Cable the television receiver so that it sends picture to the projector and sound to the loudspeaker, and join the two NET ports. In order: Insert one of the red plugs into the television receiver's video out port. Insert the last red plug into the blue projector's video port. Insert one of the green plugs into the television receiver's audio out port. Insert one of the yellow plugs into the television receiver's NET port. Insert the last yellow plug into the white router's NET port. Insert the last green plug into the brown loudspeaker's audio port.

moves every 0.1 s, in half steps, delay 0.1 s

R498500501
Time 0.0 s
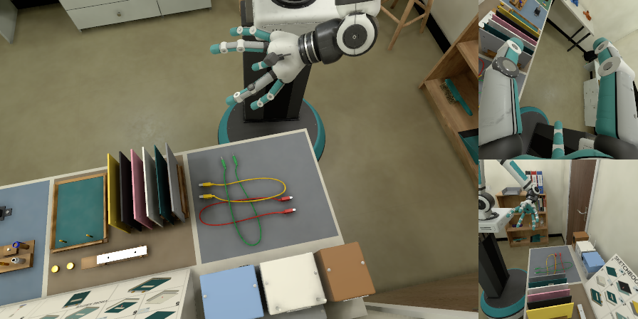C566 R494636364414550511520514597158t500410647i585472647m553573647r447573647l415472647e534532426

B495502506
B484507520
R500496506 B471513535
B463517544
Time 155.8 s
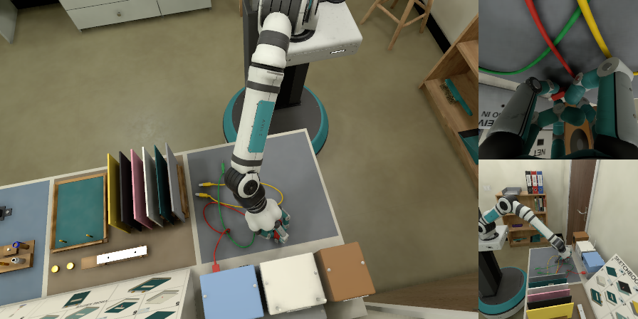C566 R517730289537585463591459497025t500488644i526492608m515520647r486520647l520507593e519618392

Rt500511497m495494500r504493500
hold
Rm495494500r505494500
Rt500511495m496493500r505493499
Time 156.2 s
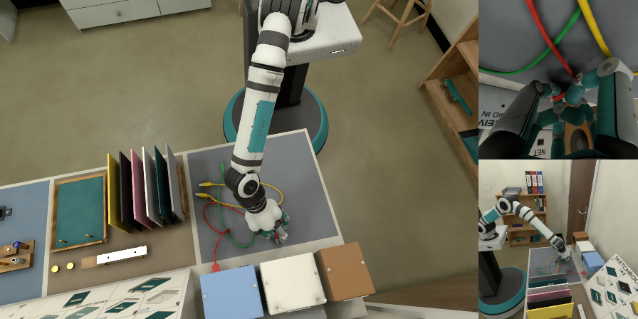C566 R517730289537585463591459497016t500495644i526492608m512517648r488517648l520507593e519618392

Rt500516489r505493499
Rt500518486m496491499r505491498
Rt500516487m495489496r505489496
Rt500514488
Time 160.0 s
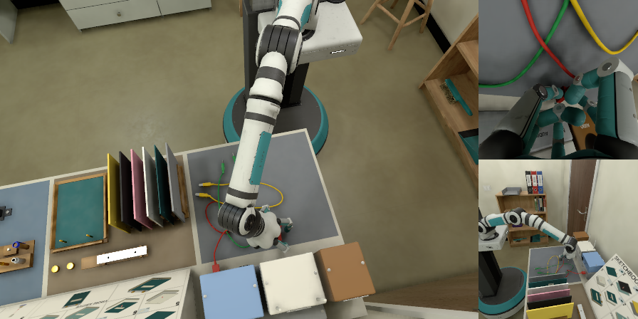C566 R517730288542591498589459480035t500500642i526492608m522531647r478531647l520507593e517638381

R495476503499500502500
R499472504492498506500
R507474504487498511500
R511480505481498516500
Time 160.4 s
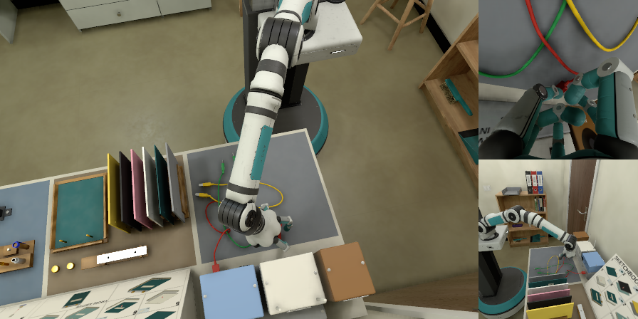C566 R517725288538592494591461483035t500500642i526492608m522531647r477531646l520507593e518631384

R511488505476496518500
R511490505474496520500
R511490505474496520500
R511490507476496518500
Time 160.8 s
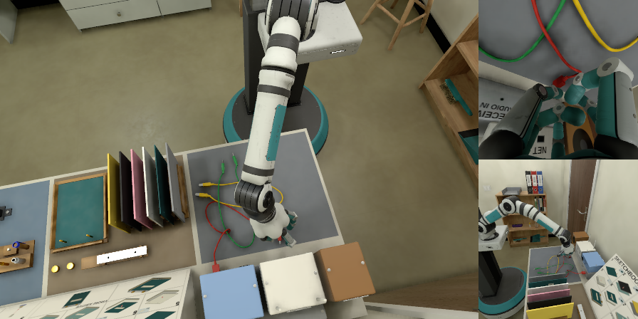C566 R519723288525594477596472492036t500500642i526492608m522531647r477531646l520507593e524617391

R511490507479496517500
R509492505484498514500
R506494502487498511500
hold
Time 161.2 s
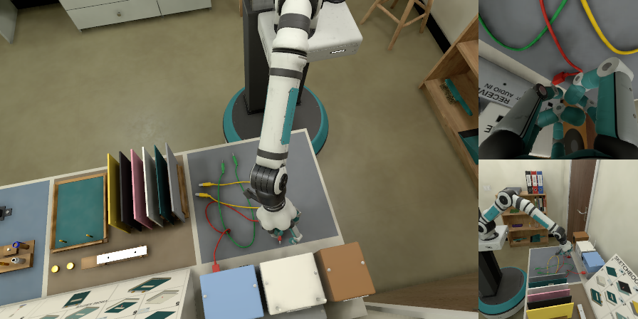C566 R520722288516592464598482497036t500500642i526492608m522531647r477531646l520507593e527610396

R499498502498500501500
hold
hold
Rt500493504m494492500r505493501
Rt500486503m496494502r505494502
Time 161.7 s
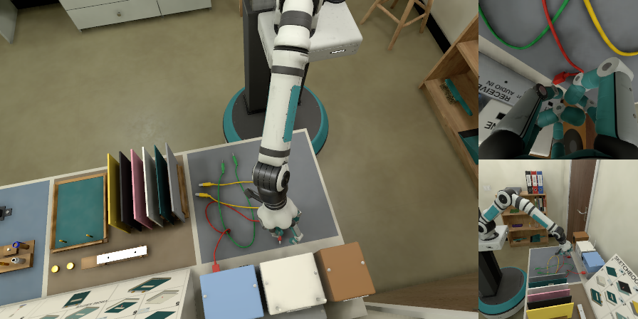C566 R520722288515592463598483497036t500500642i526492608m522531647r477531646l520507593e527610396

Rt500486503m496494501r505494502
Rt500486502m495493501r505493501
Rt500492500m494492499r506491499
Rt500496499m494491498r507491498
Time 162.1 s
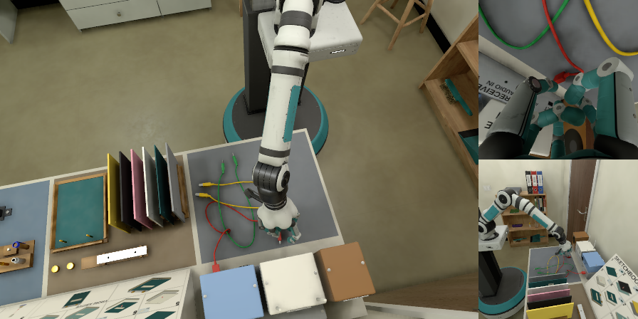C566 R520722288515592464598483497033t500482646i526492608m516523649r484523649l520507593e527610396

Rm495493498
hold
Rt500499501
Rt500498502
